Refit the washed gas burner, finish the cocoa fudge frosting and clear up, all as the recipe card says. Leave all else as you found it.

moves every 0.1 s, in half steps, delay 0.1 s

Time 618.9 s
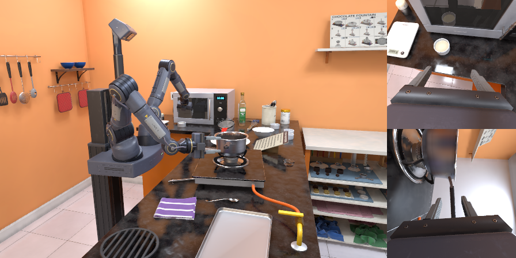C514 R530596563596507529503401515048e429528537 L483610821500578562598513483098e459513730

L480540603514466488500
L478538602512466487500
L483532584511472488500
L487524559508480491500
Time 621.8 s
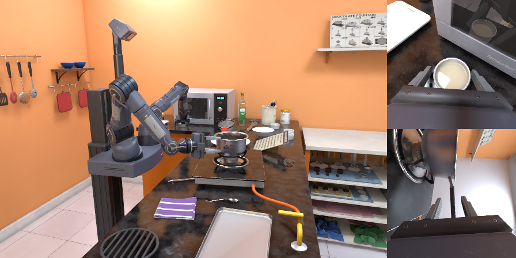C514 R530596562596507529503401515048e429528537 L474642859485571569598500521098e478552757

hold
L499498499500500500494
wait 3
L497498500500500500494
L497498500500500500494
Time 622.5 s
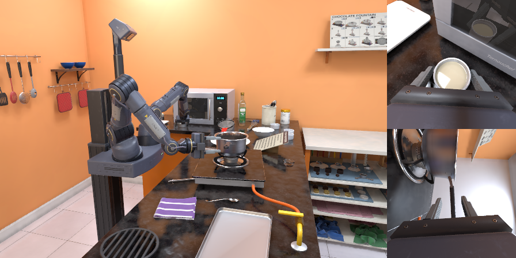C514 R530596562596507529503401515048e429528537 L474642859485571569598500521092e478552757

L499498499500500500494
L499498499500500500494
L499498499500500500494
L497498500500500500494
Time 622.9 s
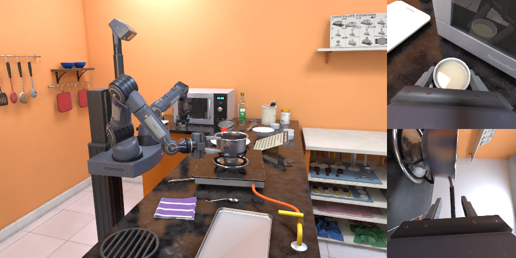C514 R530596562596507529503401515048e429528537 L474642859485571569598500521080e478552757

L499498499500500500494
L497498497500500500494
hold
L499498499500500500494
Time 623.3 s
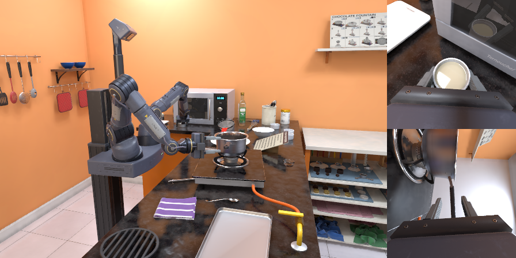C514 R530596562596507529503401515048e429528537 L474642859485571569598500521073e478552757

L499488499
L499472499
L500452494501502499500
L502438483501504499500
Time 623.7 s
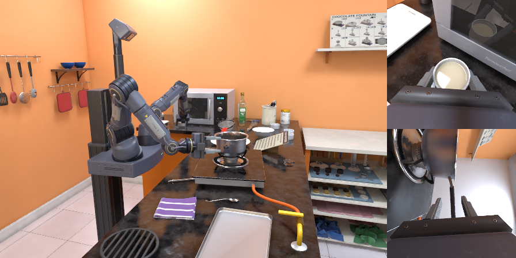C514 R530596563596507529503401515048e429528537 L474638859485571569598501521073e478550756

L509436460500510500500
L517446434500516500500
L520456413500520500500
L523460400500522500500
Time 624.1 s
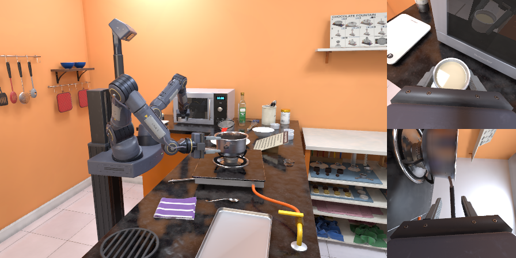C514 R530596562596507529503401515048e429528537 L477627848492571570599500512073e476538749

L523462397500522500500
L525464398500522500500
L523464397500524500500
L523464397500524500500
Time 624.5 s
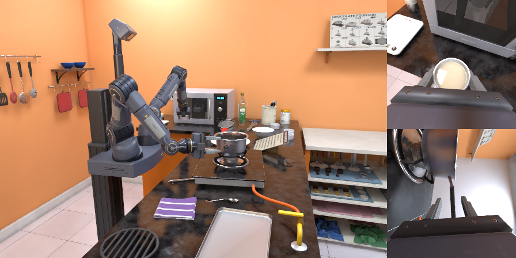C514 R530596562596507529503401515048e429528537 L482619827504571571600500495073e477524732

L523464397500524500500
L525462395500524500500
L525464401500522500500
L525464404500522500500
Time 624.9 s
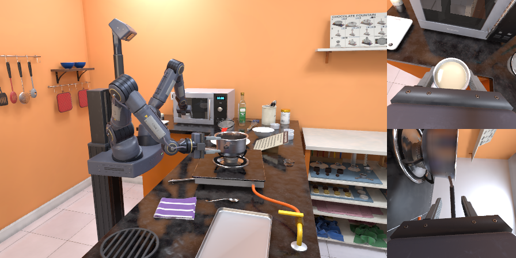C514 R530596562596507529503401515048e429528537 L487612804516571569597500477073e472513714

L521466408500520500500
L521466408500520500500
L524464405501522501500
L524462403501522501500
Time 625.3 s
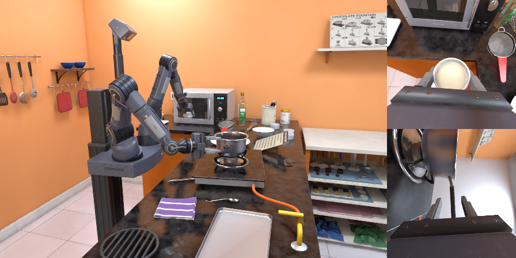C514 R530596562596507529503401515048e429528537 L492605784527571565593500463073e462506698

L522464404501522499500
L525462401501522499500
L526460400500524500500
L525460398500524500500e399498454
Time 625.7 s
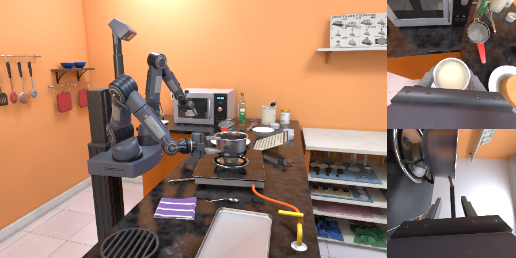C514 R530596562596507529503401515048e429528537 L498598763537571560585500448073e447502682

L525462398500524500500e398502464
L525462398501522499500e405508471
L525464395501522499500e411512482
L526468397501524499500e424514488
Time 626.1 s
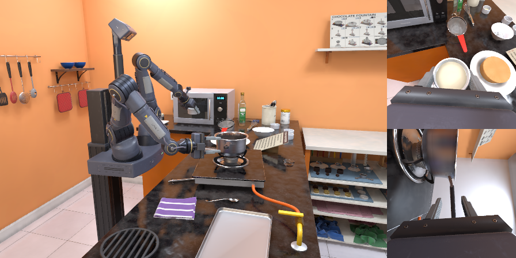C514 R530596562596507529503401515048e429528537 L503591740547571553575500434073e426503674

L526474394500524500500e436514493
L527478392500524500500e449514497
L527482390500524500500e460510499
L524486393499524499500
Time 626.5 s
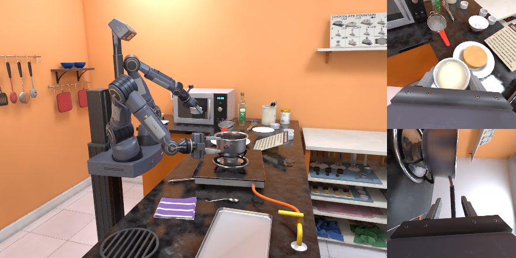C514 R530597562596507529503401515048e429528537 L508586717555571544562501422073e412506672

L526492391499524499500
L526494391500524500500
L527496387500524500500
L526496388499524499500e511498499
